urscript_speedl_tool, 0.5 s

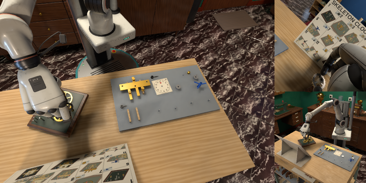R -239 533 216, 1 100 -2, 44 -2 -90, 20, tips 25 38 155, 24 94 157, 9 64 89, -14 61 80, -32 60 72. Base. Camera 661, 4 87 49, 100 -5 0

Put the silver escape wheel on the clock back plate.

speedl(in_tool([-0.159, -0.056, 0.066, 0.00, 0.00, 0.00]), a=5)
rq_move(247)
set_thumb([0.000, 0.000, 0.000])
set_index([0.000, 0.000, 0.000])
set_middle([0.000, 0.000, 0.000])
set_ring([0.000, 0.000, 0.000])
set_little([0.000, 0.000, 0.000])
set_base([0.000, 0.000, 0.000])
